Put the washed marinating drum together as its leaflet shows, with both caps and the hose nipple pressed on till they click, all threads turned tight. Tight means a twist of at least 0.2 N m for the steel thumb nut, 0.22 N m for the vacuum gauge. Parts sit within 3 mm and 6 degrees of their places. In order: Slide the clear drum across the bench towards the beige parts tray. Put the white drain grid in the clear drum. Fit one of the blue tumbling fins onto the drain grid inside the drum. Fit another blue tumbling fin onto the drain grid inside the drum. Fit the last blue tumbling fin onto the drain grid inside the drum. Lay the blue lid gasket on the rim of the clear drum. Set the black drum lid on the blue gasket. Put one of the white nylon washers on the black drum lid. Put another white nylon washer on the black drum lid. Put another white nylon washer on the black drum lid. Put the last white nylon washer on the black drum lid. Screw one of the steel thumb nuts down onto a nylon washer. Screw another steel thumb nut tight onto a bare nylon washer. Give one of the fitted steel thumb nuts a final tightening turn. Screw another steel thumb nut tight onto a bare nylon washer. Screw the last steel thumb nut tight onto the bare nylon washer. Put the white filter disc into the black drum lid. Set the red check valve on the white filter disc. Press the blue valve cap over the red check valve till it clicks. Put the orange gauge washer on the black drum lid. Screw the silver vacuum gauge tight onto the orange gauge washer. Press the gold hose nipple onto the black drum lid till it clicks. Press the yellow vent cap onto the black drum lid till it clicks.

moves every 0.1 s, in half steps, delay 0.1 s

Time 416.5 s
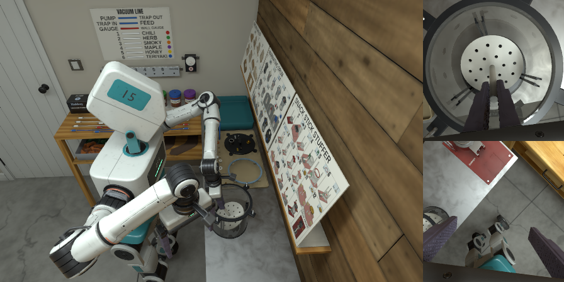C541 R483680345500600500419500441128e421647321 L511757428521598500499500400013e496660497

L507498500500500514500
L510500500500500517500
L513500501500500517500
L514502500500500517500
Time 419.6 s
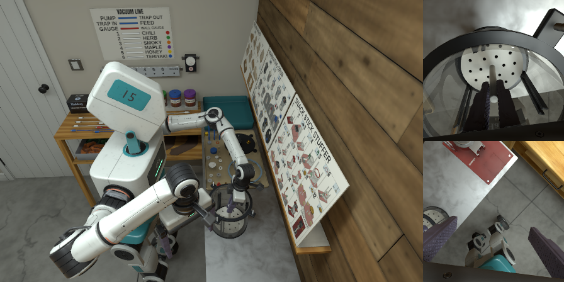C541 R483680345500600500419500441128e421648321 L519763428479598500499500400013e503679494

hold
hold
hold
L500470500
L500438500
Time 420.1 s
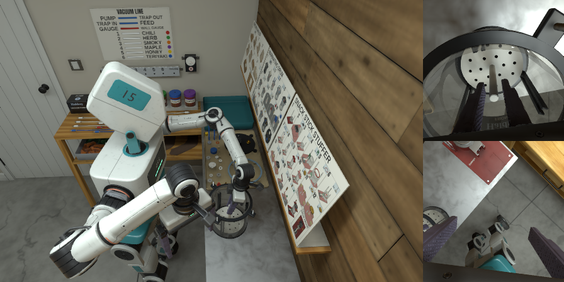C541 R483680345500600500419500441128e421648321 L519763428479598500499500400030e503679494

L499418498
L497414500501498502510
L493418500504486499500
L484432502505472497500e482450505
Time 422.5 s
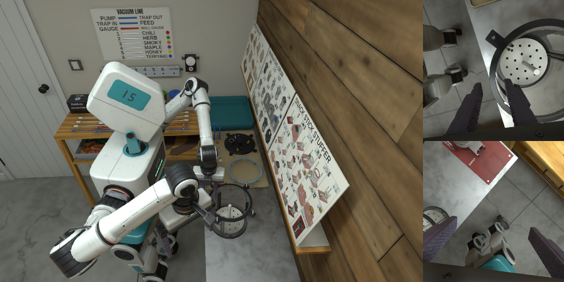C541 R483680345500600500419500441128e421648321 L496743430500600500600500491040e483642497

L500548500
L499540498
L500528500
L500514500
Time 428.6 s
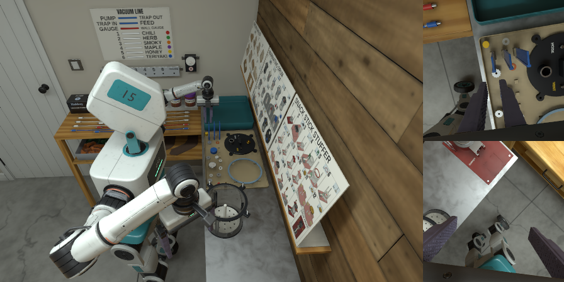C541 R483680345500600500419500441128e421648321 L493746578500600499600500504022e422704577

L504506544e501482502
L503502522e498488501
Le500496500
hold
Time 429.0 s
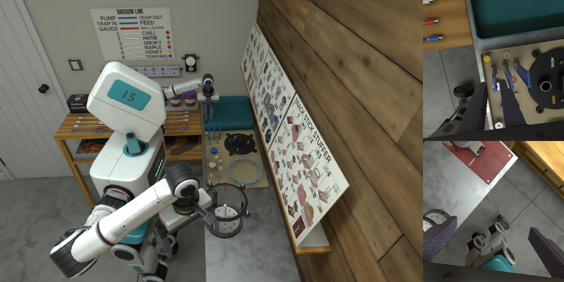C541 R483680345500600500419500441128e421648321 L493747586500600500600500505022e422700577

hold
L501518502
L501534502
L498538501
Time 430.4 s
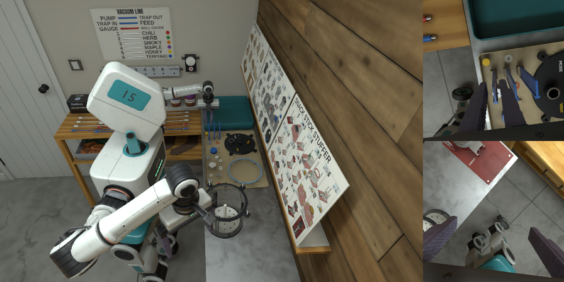C541 R483680345500600500419500441128e421648321 L493758587500600500600500505022e419700577

hold
hold
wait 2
L500470500
L501442494500502500500
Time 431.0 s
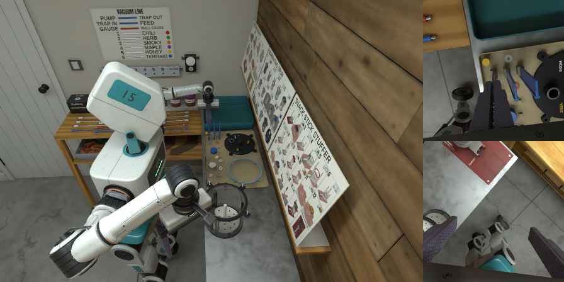C541 R483680345500600500419500441128e421648321 L493758587500600500600500505003e419700577

L505438465500504500500
L506446432500506500500e520504501
L506454415500508500500
L508460407498508501500
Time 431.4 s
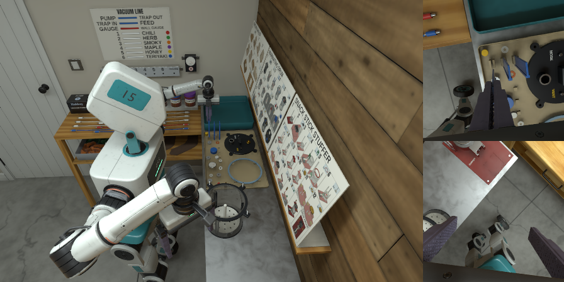C541 R483680345500600500419500441128e421647321 L494745579500600500600500502003e422700577

L507464402498508501500
L507464399498508501500
L507464399498508501500
L508464407498508501500
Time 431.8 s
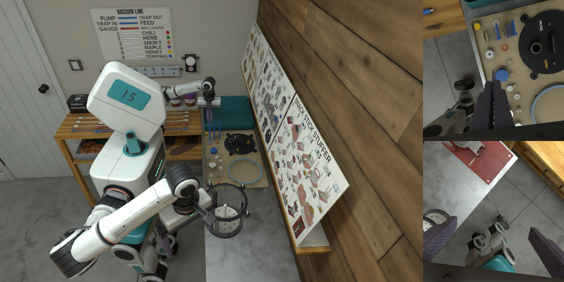C541 R483680345500600500419500441128e421647321 L496737558501600501600499496003e429698577

L505472428497508502500
L503482449
L503486459497504500500
L504488461
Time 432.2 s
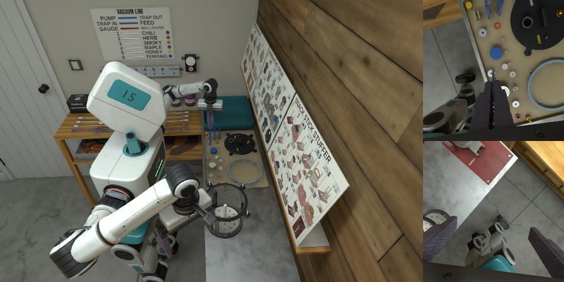C541 R483680345500600500419500441128e421647321 L497730542500600500600500491003e439695576

L504486458500504500500
L506476439500506500500
Re500500500 L507466417500508500500e562464481
L508462404498508501500e569452473
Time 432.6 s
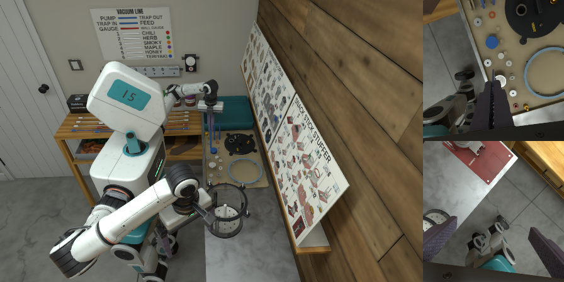C541 R483680345500600500419500441128e421647321 L498726531500600500599500487003e447693575

L507458399498508501500e573448465
L507462402498508501500e572450459
L507464402497508500500e567450453
L507464402497510500500e564448445
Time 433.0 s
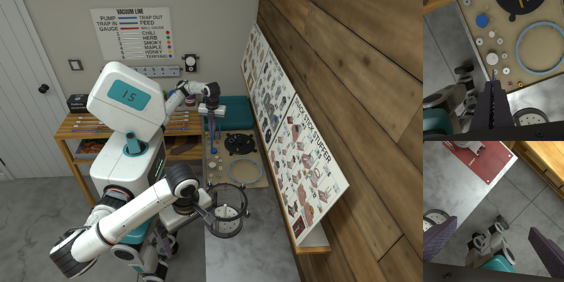C541 R483680345500600500419500441128e421647321 L499718510500600501598501481003e463681567

L509464401499510498500e562450439
L509466401500508500500e555444432
L509468401497508500500e543440428
L509472401497510500500e534440427
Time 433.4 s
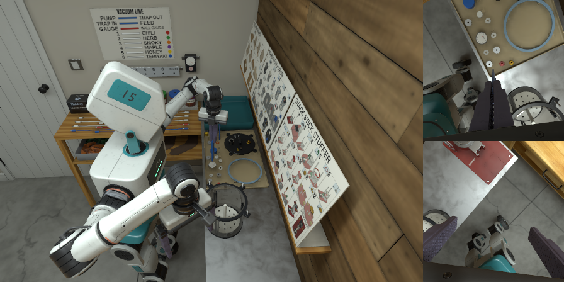C541 R483680345500600500419500441128e421647321 L501710488500600501597500475003e477669553

L507476399499510498500e532448421
L509482398499508498500e535460414
L510488395497508500500e534472413
L508492397497510500500e530478410
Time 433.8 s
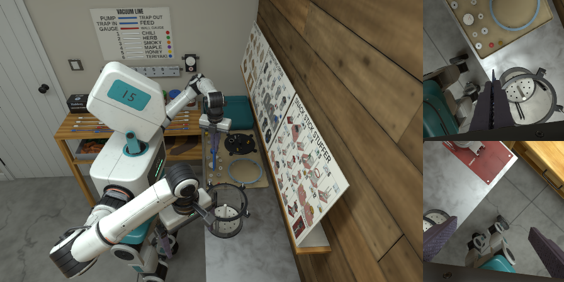C541 R483680345500600500419500441128e421648321 L503705465500600501595500468003e485658535

L508498397499510498500e526484408
L508504397499510498500e522488406
L510508395498510501500e516494405
L511510397497508500500
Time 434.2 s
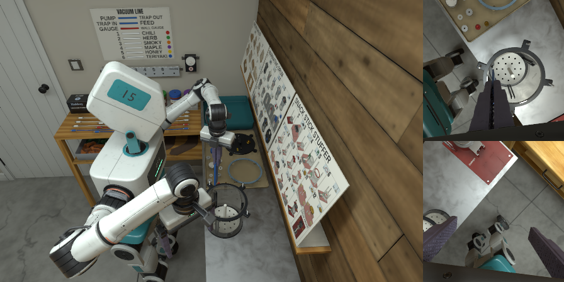C541 R483680345500600500419500441128e421647321 L505704442500600501592500461003e491653514

L510512400499508498500
L508522414499508498500
L506534435499506498500
L505548462
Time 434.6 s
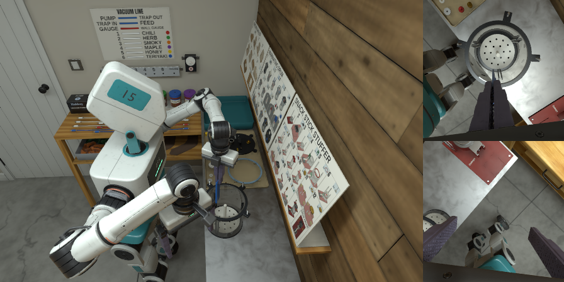C541 R483680345500600500419500441128e421647321 L506707420499600501589501455003e493654492

L502556486497502500500
L500552497
L500538500
L500522500
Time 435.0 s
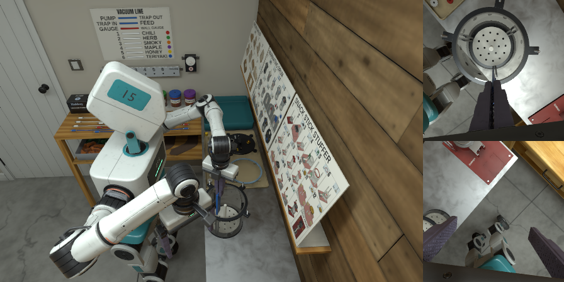C541 R483680345500600500419500441128e421647321 L507718415500600500589500454003e495659489

hold
hold
hold
L500506500
L500512497
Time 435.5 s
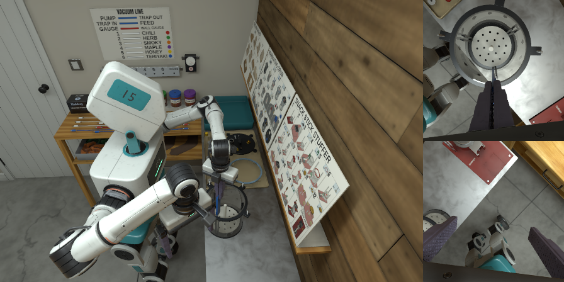C541 R483680345500600500419500441128e421647321 L507721415500600500589500454003e496661490

L500510497
hold
hold
hold
L499504498
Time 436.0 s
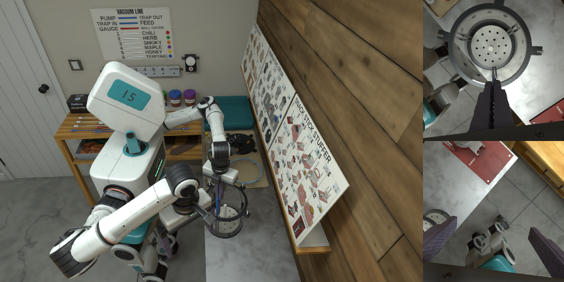C541 R483680345500600500419500441128e421647321 L507723415500600500589500454003e496661489

L499508498
L500510500
L500510500
hold
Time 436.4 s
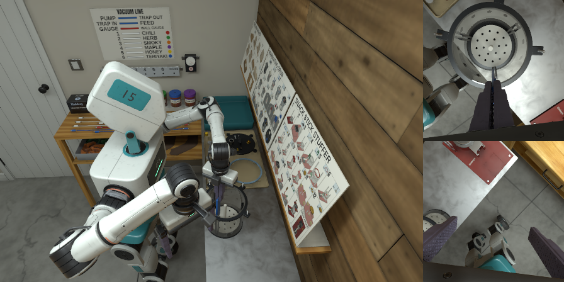C541 R483680345500600500419500441128e421647321 L507725415500600500589500454003e497662489

hold
hold
L500528500
L500554500e508516501
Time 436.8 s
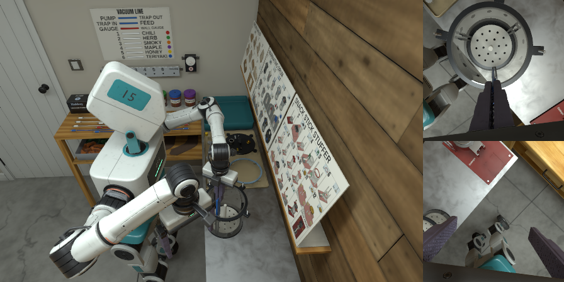C541 R483680345500600500419500441128e421647321 L507726415500600500589500454003e497662489

L500568500
L500570500
L500570500
L500566500
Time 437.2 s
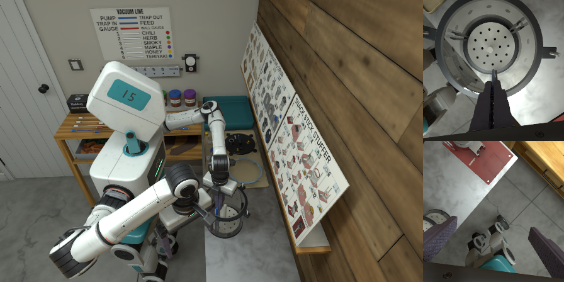C541 R483680345500600500419500441128e421647321 L507741415500600500589500454003e499667490

L500554500
L500538500
L500526500
L500518500
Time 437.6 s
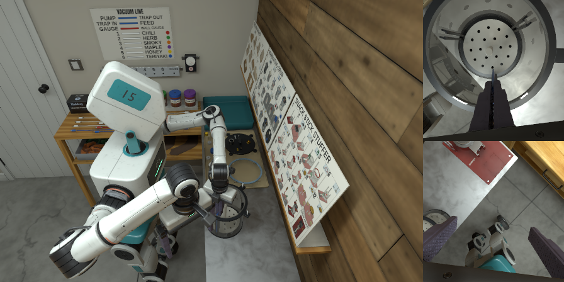C541 R483680345500600500419500441128e421647321 L507752415500600500589500454003e501673489

L500508500
hold
hold
L500500500500500500513
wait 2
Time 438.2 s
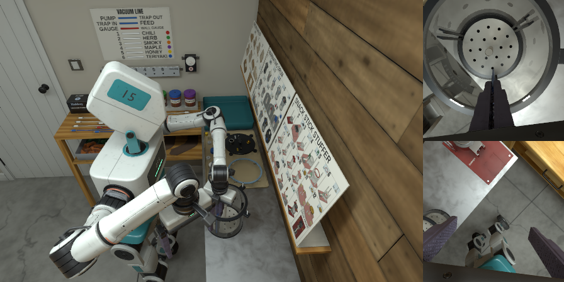C541 R483680345500600500419500441128e421647321 L507753415500600500589500454003e501674489

hold
hold
hold
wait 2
L500470500
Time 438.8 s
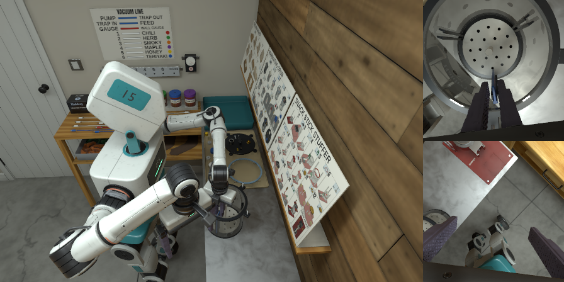C541 R483680345500600500419500441128e421647321 L507753415500600500589500454016e501674489

L500438500
L499422508
L499424523500498500506
L499446557500494500500e489466554
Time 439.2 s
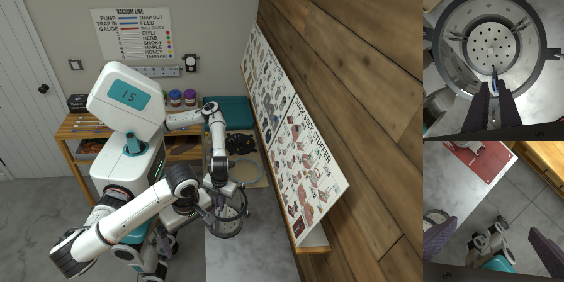C541 R483680345500600500419500441128e421647321 L506740416500600499589500454016e500669491

L497474590501492502500
L499492606501490502500
L498498609501490502500
L497502610503490500500
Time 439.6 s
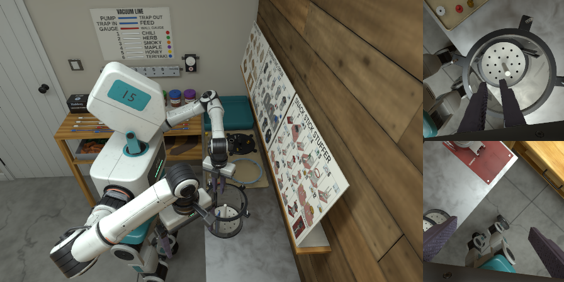C541 R483680345500600500419500441128e421648321 L506734436500600499592499460022e498665508

L497504610503490500500
L497504610501490502500e465510603
L498504612501490502500e457512599
L497506610503490500500e452520595
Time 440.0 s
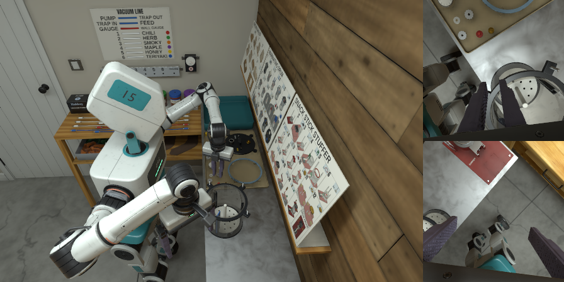C541 R483680345500600500419500441128e421648321 L506735460500600499594499467022e492667531

L497508610503492500500e445528592
L497508610501492502500e439532587
L497510610501490502500e434536580
L498510609503490500500
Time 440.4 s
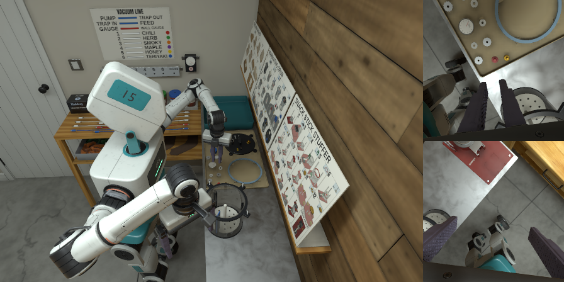C541 R483680345500600500419500441128e421648321 L505736484500600499596500473022e479673552

L497512610503490500500
L497512610503490500500
L497510610503490500500
L499510610503490500500
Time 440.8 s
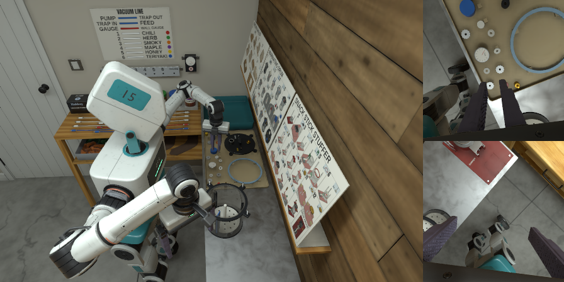C541 R483680345500600500419500441128e421648321 L504739508500600499598500481022e463683568

L499512610503490500500
L499512610503490500500
L498510612503490500500
L497510610503490500500
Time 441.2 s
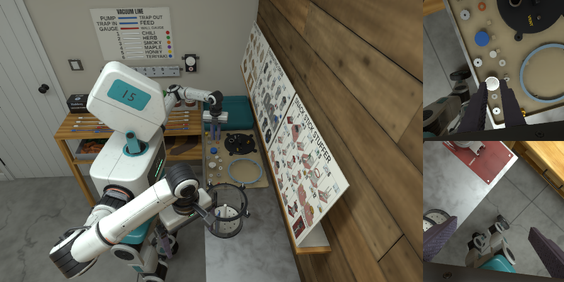C541 R483680345500600500419500441128e421648321 L504741532500600499599500488022e447693575

L498512609502490499500
L499512610502490499500e460530502
L499510610503490500500e470526502
L499510610503490500500e478518501
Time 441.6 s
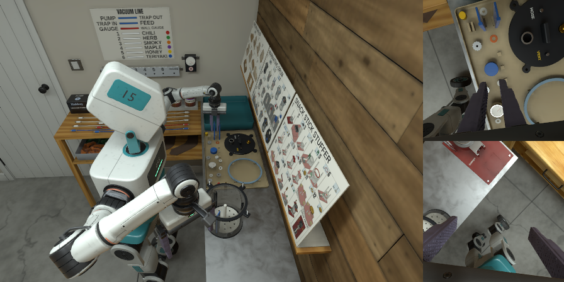C541 R483680345500600500419500441128e421648321 L503744556500600499600500496022e435700577

L498512609503492500500
L497510600503492500500
L499508589503492500500
L501506568503494500500
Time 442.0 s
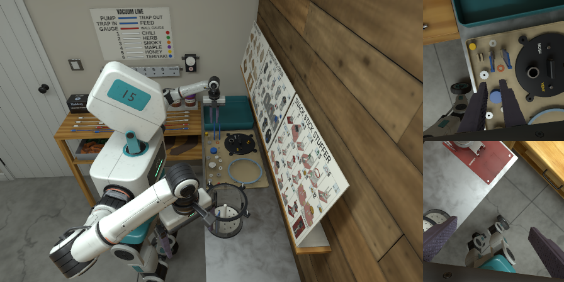C541 R483680345500600500419500441128e421648321 L502746579500600499600500502022e431703577

L502504545
L502500523502498499500
L501498509502498499500
L501500502
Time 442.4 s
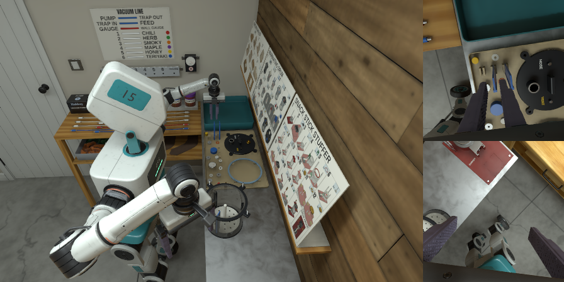C541 R483680345500600500419500441128e421648321 L502747587500600499600500505022e431702577

hold
hold
hold
L500516500
L500532500
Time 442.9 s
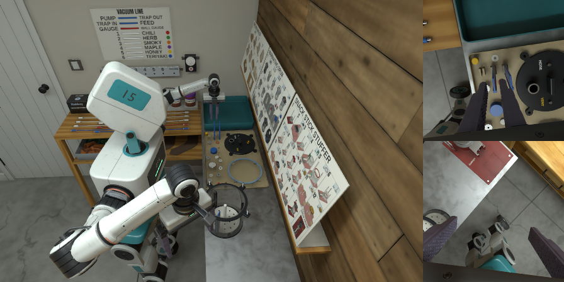C541 R483680345500600500419500441128e421648321 L502747587500600500600500505022e431702577

L500538500500502500500
L500538500
L500532500e494510499
L498524501
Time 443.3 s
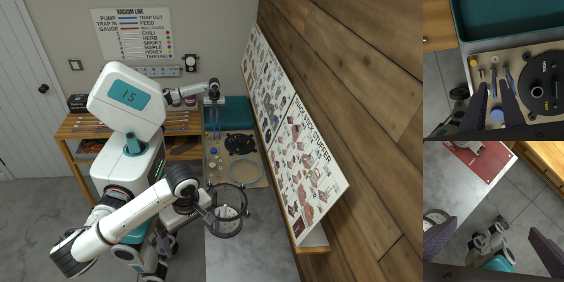C541 R483680345500600500419500441128e421647321 L502754587500600500600500504022e429703577

hold
L500504500
hold
L500500500500502500478
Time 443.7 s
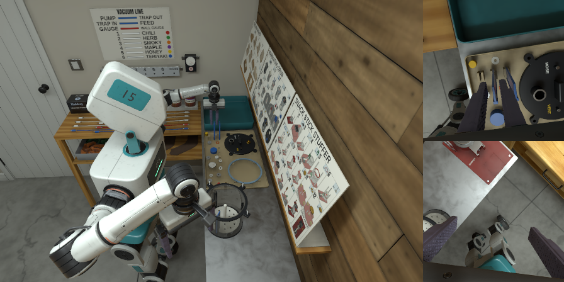C541 R483680345500600500419500441128e421647321 L502758587500600500600500504022e429704577

hold
hold
hold
hold
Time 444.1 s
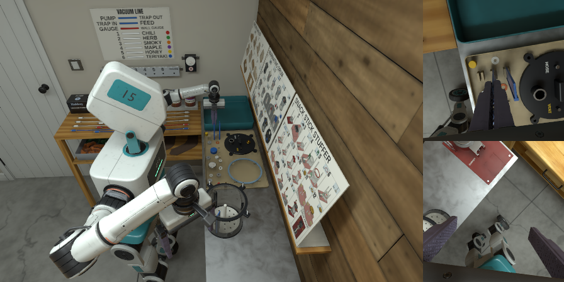C541 R483680345500600500419500441128e421647321 L502758587500600500600500503003e429704577

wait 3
L500470500
L501442494500502500500
L502436464500516500500
L501444436500532500500
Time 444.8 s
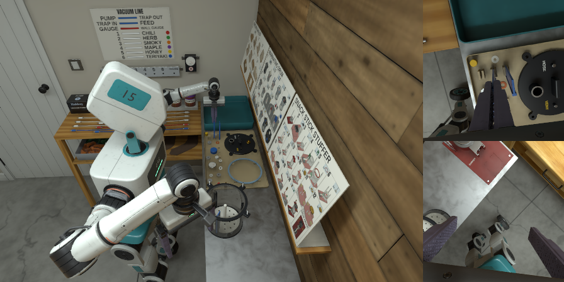C541 R483680345500600500419500441128e421647321 L502751587500600500600500503003e430703577

L503450417500542500500
L503454407500548500500
L502458406498550501500
L502460406498548501500
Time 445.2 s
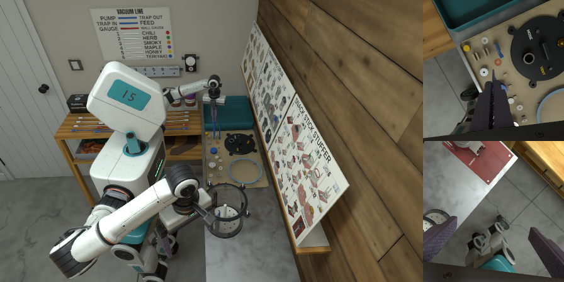C541 R483680345500600500419500441128e421647321 L503740570501600501596499473003e433701577

L502464416498542501500
L502468430498536501500
L503474439498530501500
L503482456498522501500
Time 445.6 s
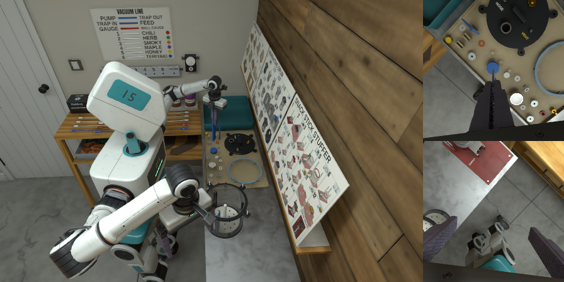C541 R483680345500600500419500441128e421647321 L503732551501600501583500444003e440696576

L502492474498514501500
L500494486498508501500
L499492488500506500500
L500492486500506500500
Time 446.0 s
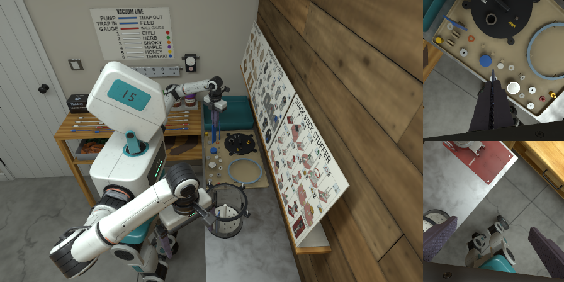C541 R483680345500600500419500441128e421647321 L503729544500600500575500434003e443694576

L500494486500506500500
L500494486500508500500
L500492486500508500500e505492497
L501492487500508500500e505490497
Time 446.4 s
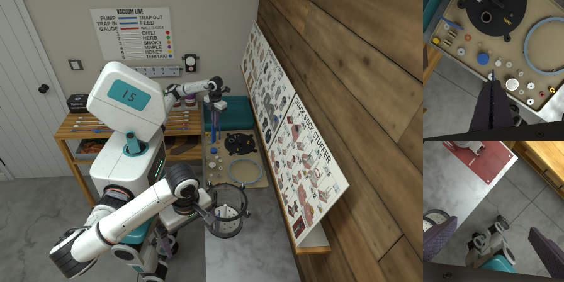C541 R483680345500600500419500441128e421647321 L503727541500600500571500430003e445693575

L501494484500508500500e505492497
L501494484500506500500e505492497
Re501500502 L500494486500506500500e502484499
L500492483498510501500
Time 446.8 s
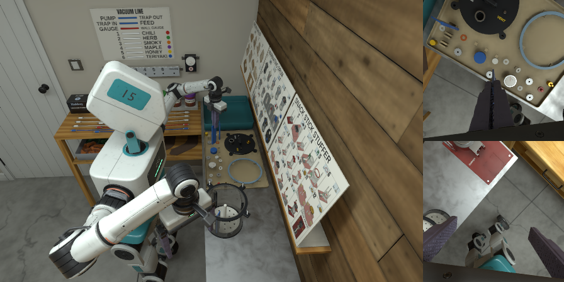C541 R483680345500600500419500441128e421647321 L503726538500600501567500426003e447691575

L502478454497524500500
L504464422500540500500
L502456406500548500500e544430472
L503456403500548500500e542428466
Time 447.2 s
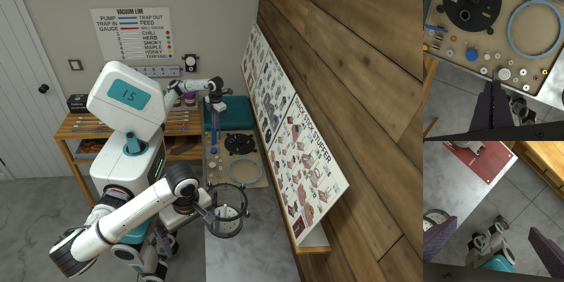C541 R483680346500600500419500441128e421647321 L504721528500600500553500415003e451683573

L504458404497548500500e543432460
L503458403497550500500e545436453
L503460403497550500500e546440448
L503466400498550501500e545444442
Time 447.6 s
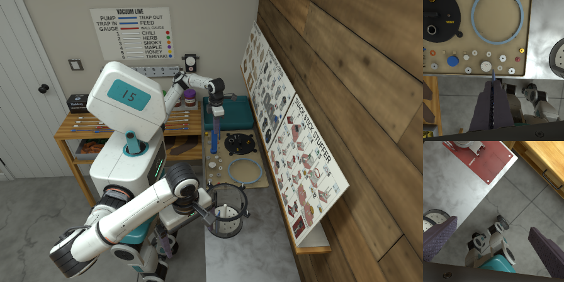C541 R483680345500600500419500441128e421647321 L504711507500600501517500402003e461667563

L502472398498552501500e546448436
L502476398499552498500e546458433
L503482397499552498500e545464429
L503490397497552500500e545470425
